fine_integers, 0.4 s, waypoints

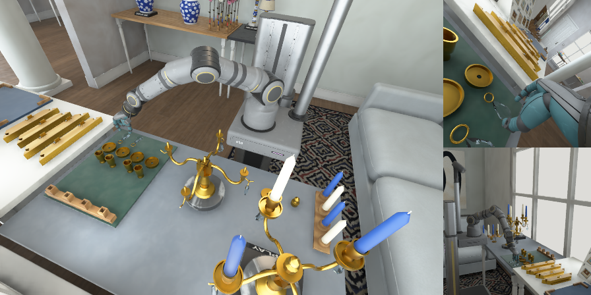R 255 -550 36, 0 0 -100, 3 -100 0, 25, tips 12 13 104, 13 66 105, 6 37 62. Base. Camera 791 60 656, -69 -20 -70, -34 94 7
25450,-55034,3614,31408,540,-33,2524,1233,1350,10448,1257,6564,10505,568,3704,6191,0,0,0

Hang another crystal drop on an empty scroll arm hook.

25382,-54846,1214,31439,627,-101,2619,1226,1380,10444,1255,6545,10503,569,3671,6154,-12,1,0
